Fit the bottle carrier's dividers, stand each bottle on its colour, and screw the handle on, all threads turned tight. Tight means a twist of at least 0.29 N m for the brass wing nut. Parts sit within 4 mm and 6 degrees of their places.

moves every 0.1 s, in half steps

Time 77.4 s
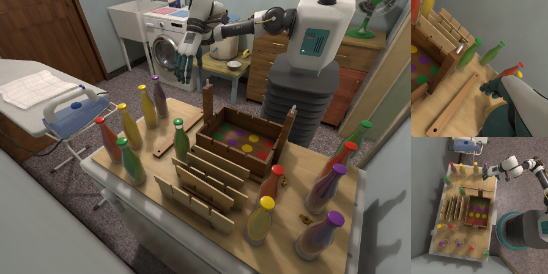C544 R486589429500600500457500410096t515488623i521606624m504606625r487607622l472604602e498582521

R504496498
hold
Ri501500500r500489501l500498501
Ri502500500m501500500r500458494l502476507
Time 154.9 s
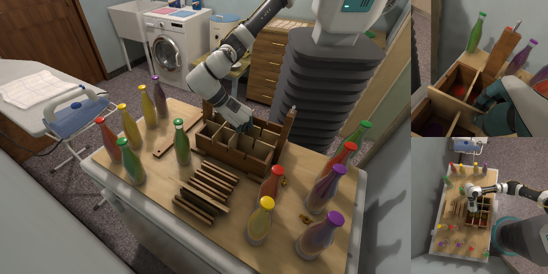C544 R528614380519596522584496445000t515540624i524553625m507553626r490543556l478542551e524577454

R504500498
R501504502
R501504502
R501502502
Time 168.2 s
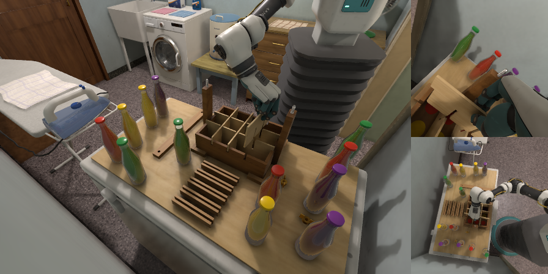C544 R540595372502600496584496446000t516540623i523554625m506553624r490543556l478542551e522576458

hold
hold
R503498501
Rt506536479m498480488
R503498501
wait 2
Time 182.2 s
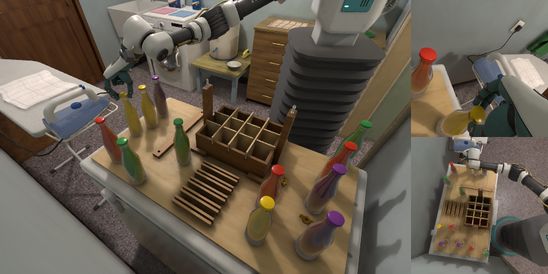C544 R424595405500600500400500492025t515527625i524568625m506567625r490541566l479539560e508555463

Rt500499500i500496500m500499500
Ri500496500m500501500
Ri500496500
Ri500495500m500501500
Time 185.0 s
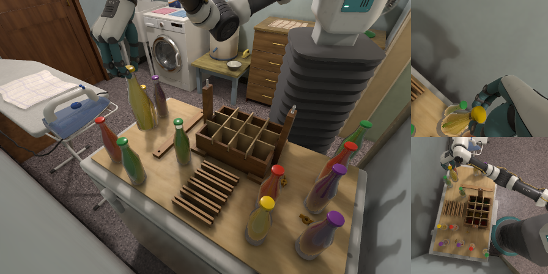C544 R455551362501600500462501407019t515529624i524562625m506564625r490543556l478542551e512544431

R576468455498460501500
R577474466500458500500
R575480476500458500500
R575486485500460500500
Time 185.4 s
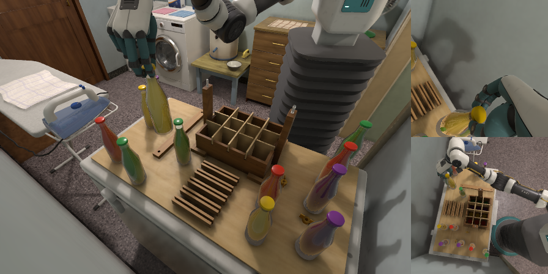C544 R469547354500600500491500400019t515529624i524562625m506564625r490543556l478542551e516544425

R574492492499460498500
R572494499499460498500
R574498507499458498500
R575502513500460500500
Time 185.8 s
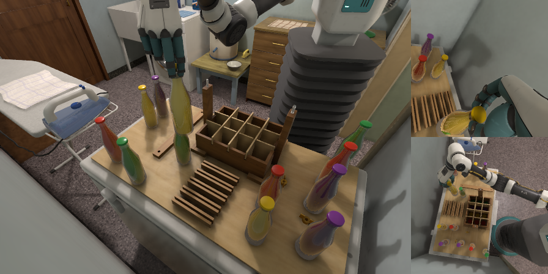C544 R484547353500600500519500402019t515529624i524562625m506564625r490543556l478542551e516547425

R573506519500460500500
R571508524500460500500
R572512530501460497500
R573516534501460497500
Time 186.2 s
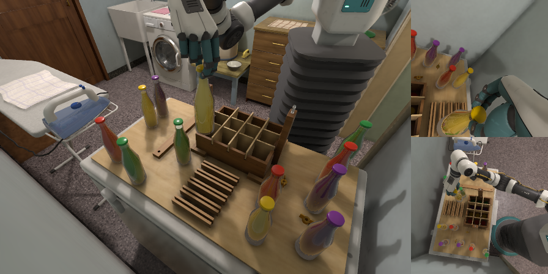C544 R498550357499600500546500411019t515529624i524562625m506564625r490543556l478542551e515551431

R573518538501460497500
R572518539500460500500
R572520541500460500500
R575522542501458497500
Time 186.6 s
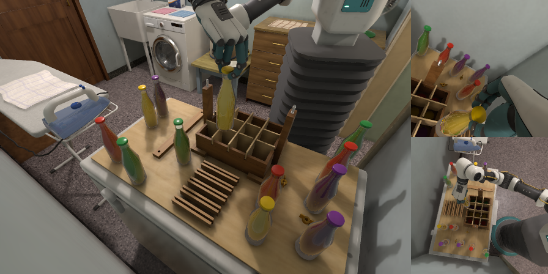C544 R513555365499600500570501429018t515529624i524562625m506564625r490543556l478542551e513555440

R575524542501460497500
R575526542499462498500
R572528539500466500500
R564528536502472499500
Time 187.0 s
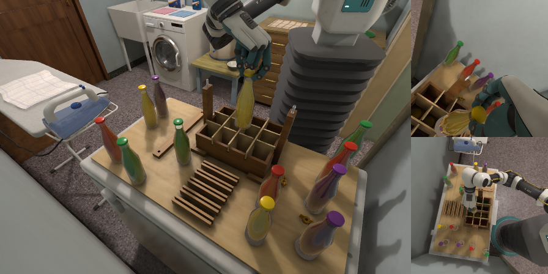C544 R527561373500600499587500450018t515529624i524562625m506564625r490543556l478542551e512557447

R550528527502480499500
R529524515
R514514507
R504504503
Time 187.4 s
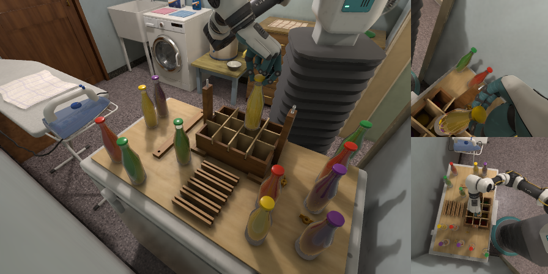C544 R534567376500600500591500458018t515529624i524562625m506564625r490543556l478542551e512560451

hold
hold
hold
R504498503501502497500
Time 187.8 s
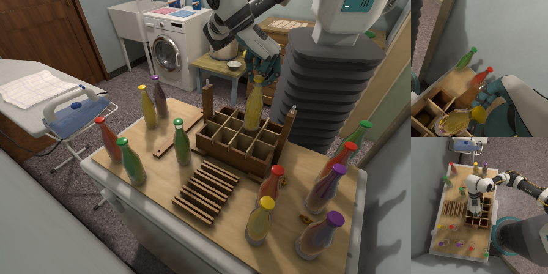C544 R534567376500600500591500458018t515529624i524562625m506564625r490543556l478542551e512560451

R504502503
R502506504
R502508504
R504510503
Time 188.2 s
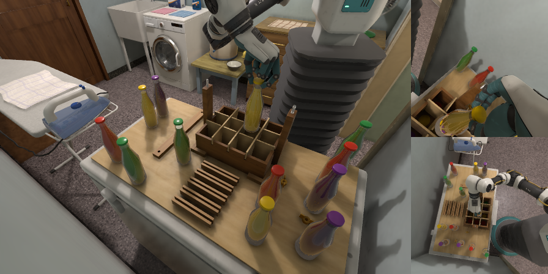C544 R534569377501600501590499457018t515529624i524562625m506564625r490543556l478542551e511560453

R504512500
hold
R503500501
hold
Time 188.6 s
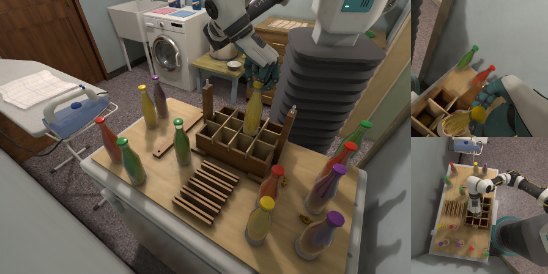C544 R534572377501600501590499457018t515529624i524562625m506564625r490543556l478542551e512561454

hold
hold
R501504502
R501518502
R501540502
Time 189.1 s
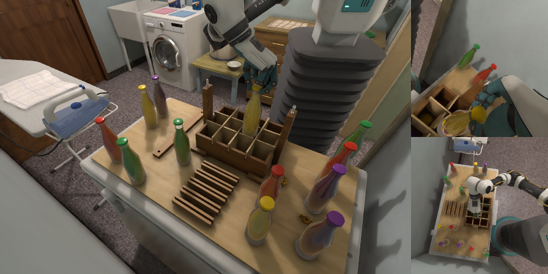C544 R534575377501600501590499457018t515529624i524562625m506564625r490543556l478542551e512561455

R504558503
R504566503
R504564500
R503550501
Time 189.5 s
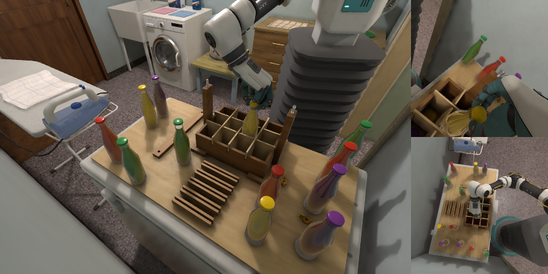C544 R534588377501600501590499457018t515529624i524562625m506564625r490543556l478542551e515567458

R503532501
R503514501
R504504500t501512497i499493498m500494498
Rt500504499i500498499m500498499
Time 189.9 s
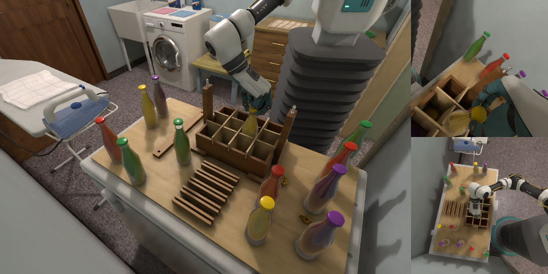C544 R534593377501600501590499457018t515529624i524562625m506564625r490543556l478542551e517570459

R503496501t500499500i500501500m500501500
Rt500497500i500503500m500503500
Rt500495500i500505500m500505500
Rt500492500i500510500m500509500r500500503l500499501
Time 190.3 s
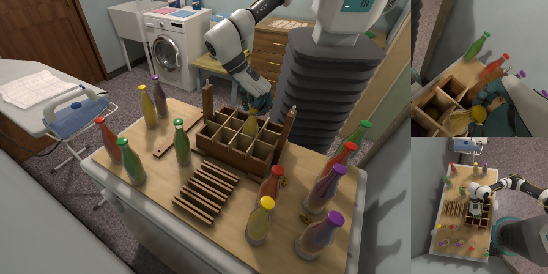C544 R534593377501600501590499457027t514525624i524566625m506568625r490543556l478542551e517570459

Rt500494500i499510500m500509500r500499504l501498505
Rm500505500r500498507l500499504
Ri500501500m500501500r500499504l500499503
Rm500498500r500500503l500500502
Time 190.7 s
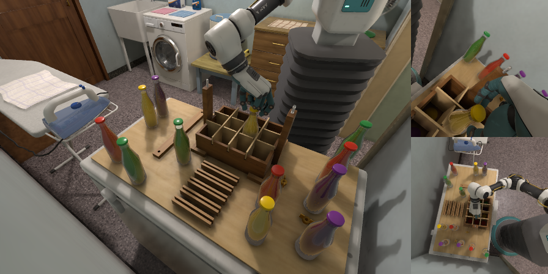C544 R534593377501600501590499457039t514521624i523574625m506574625r490541562l478540556e517570459

Rr500500502
Rl500500502
Rr500500502
Rr500500502l500500502
hold
Rr500499501
R502498499
hold
Rl501499501
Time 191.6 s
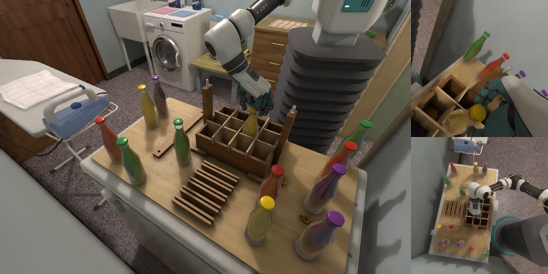C544 R534593377501600501590499457037t514520624i524573625m506573625r490540566l479539560e517570459

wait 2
R502484499
R501468497
R499446487498498496500
R495434471497498493500i500501500m500501500
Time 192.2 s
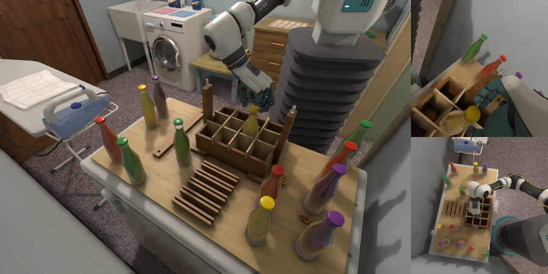C544 R533587376502600500590498457037t514520624i524573625m506573625r490540566l479539560e516568457

R489438439495500489500
R489450410493502486500
R493466391494504487500
R497476386494504492500
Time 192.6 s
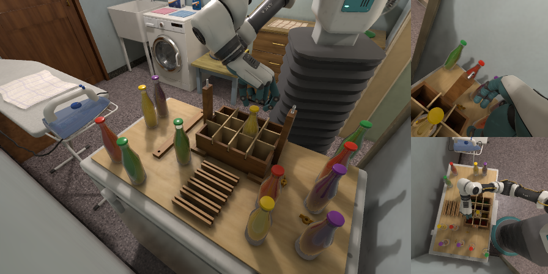C544 R531577360511599496589488457038t514520624i524574625m506574625r490540566l479539560e523569436

R505486385496504495500
R510494389496504502500
R519508390499502507500
R526522395504500514500
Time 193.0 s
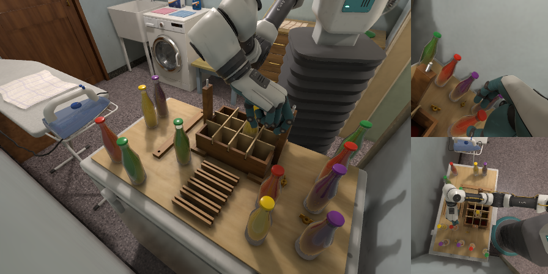C544 R533577336512599495588486455038t514520624i524574625m506574625r490540566l479539560e538562411

R533536410507498519500
R533546429508496521500
R522544458505496515500
R511534481
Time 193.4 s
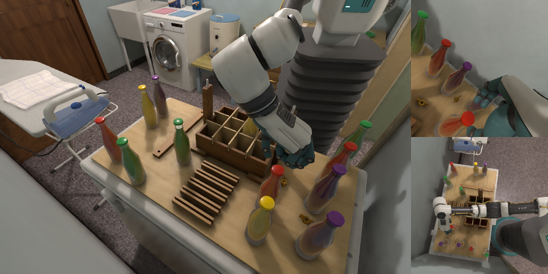C544 R538585321502600501590498457038t514520624i524574625m506574625r490540566l479539560e551549397

R501520497498500505500
hold
hold
hold
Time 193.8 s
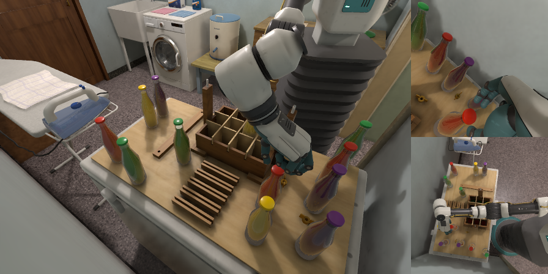C544 R538588320500600500590500457038t514520624i524574625m506574625r490540566l479539560e552549396

hold
hold
hold
R503496505
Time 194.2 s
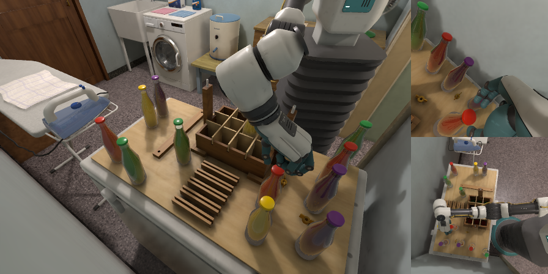C544 R538588320500600500590500457038t514520624i524574625m506574625r490540566l479539560e552550396

hold
hold
hold
R504508503
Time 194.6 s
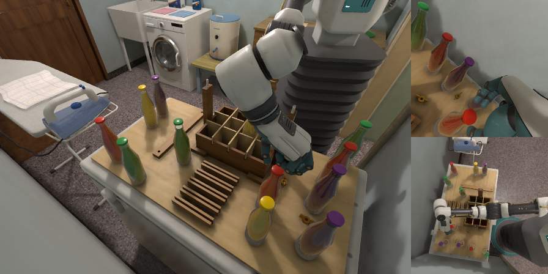C544 R538588320500600500590500457038t514520624i524574625m506574625r490540566l479539560e552550397

R504520505
R504528505502500499500
R504526503t501504500i500496500m500495500
R504516503
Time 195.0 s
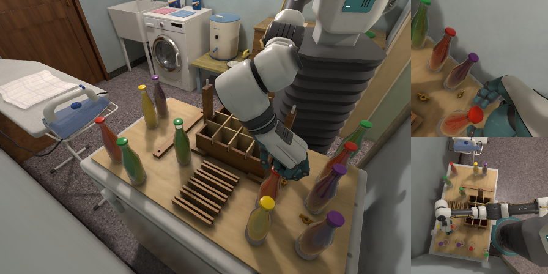C544 R538594321501600501590500457035t515522624i524572625m506571625r490540566l479539560e552551397

R504506503t501504500i500496500
R504500503t500504500i500496500m500495500
Ri500496500m500495500
R504496503t500503500i500496500
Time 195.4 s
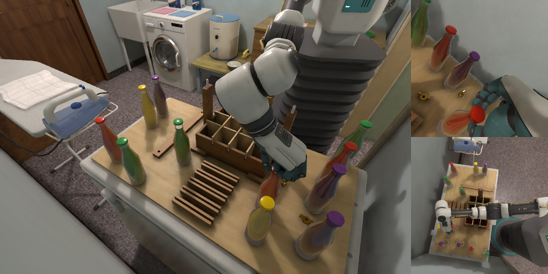C544 R538595321500600501590500457025t515526624i524567625m506566625r490540566l479539560e552551397

Rt500504500i500496500m500495500
Ri500496500m501500500
Rt500499500i500496500
Rt500503499i500499500m500497499
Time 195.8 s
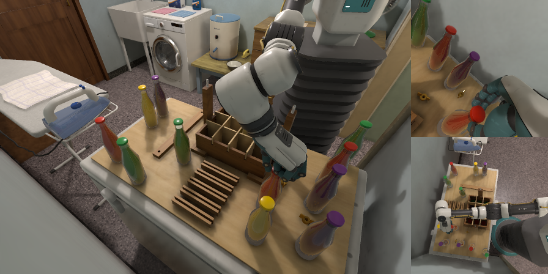C544 R538595320500600501590500457024t515526625i524564626m507565626r490540566l479539560e552551397

Rt501510498i499496499m499493498r500501498l500501498
Rt502518495i499494498m499490497r500500497l501500497
Rt502519494i499492497m499491496
Rt501519494i499491497m500490496r500500497l501500497
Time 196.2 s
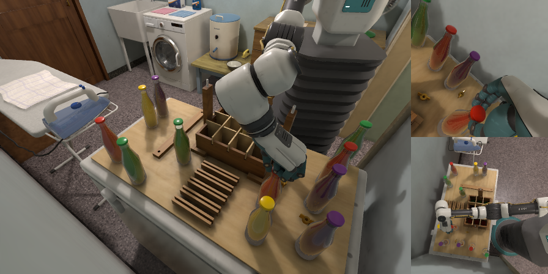C544 R538595321500600501590500457019t516530624i524564625m506563625r490540563l479539557e552551397

Rt501517495r500500497
R504492503l500500498
R504490503r500500497l500500498
hold
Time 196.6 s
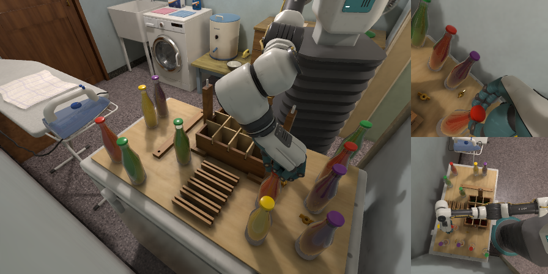C544 R538595321500600501590500457019t516529624i524563625m506563625r491540560l479539554e552551397

R504490503r500500497l500501498
hold
hold
Rr499501499l500501498
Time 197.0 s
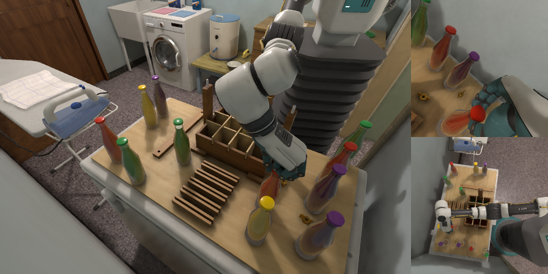C544 R538595320500600501590500457019t516529624i524563625m506563625r491540558l479540553e552551397

R504488505
R504478505
R501462506498504501500r500501499l500501499
R494442511498510501500
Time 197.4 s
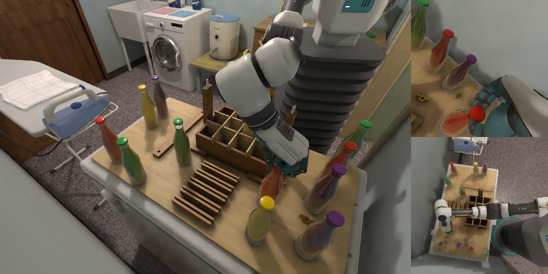C544 R538590321500600500590500456019t516529624i524563625m506563625r490541557l478541551e552552397

R481428526500518500500
R469418541502526499500r500502499
R460418552502530499500
R459422559500534500500
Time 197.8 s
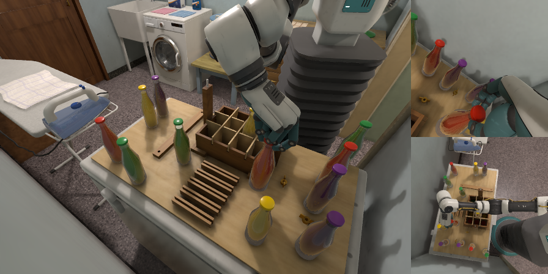C544 R531575329500600500580500440018t516529624i524563625m506563625r490543556l478542551e546557403

R469434561500534500500
R483448559500532500500
R500460555500528500500
R514470558502522499500
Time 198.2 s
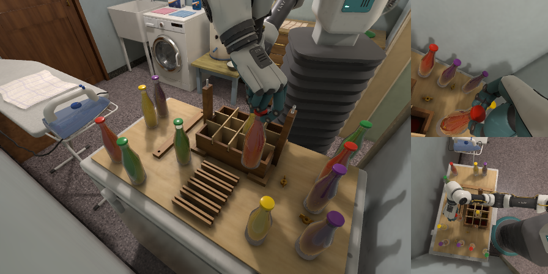C544 R528566341500600500565500424018t516529624i524563625m506563625r490543556l478542551e537564414

R528474564502510499500
R543474577500496500500
R556474586500482500500
R565476591502470499500
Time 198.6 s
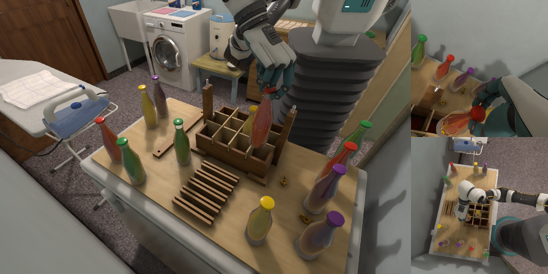C544 R537562357500600500569500427018t516529624i524563625m506563625r490543556l478542551e530569426

R566478588502464499500
R567480586502462499500
R564488580501464497500
R557498570501468497500
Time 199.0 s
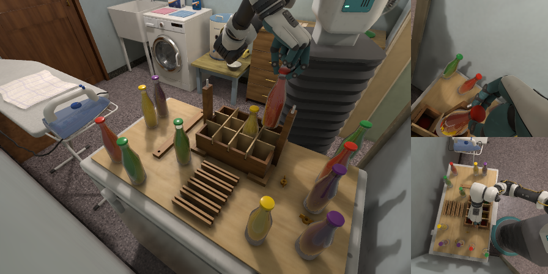C544 R549560374500600500584501446018t516529624i524563625m506563625r490543556l478542551e521567438

R546508556501474497500
R535518541499480498500
R523522525499488498500
R511522510
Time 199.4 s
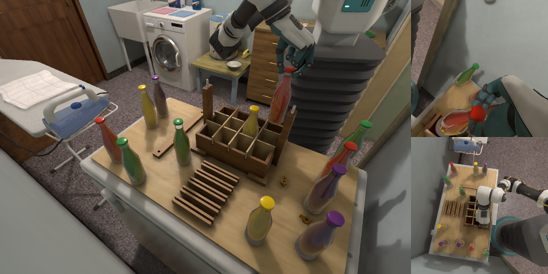C544 R555565381500600500590500457018t516530624i524563625m506563625r490543556l478542551e517567447

R505516502
hold
hold
hold
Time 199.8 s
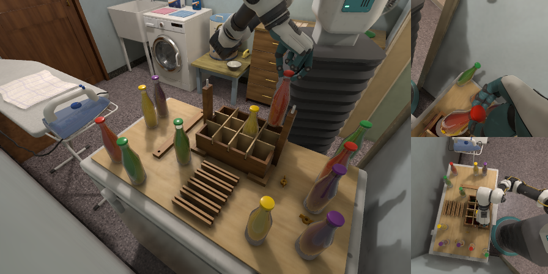C544 R555567381500600500590500457018t516530624i524563625m506563625r490543556l478542551e518568449

hold
hold
hold
R504498498
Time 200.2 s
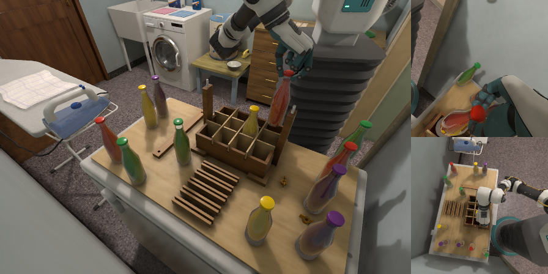C544 R555567381500600500590500457018t516530624i524563625m506563625r490543556l478542551e518568449

hold
R504498498
hold
hold
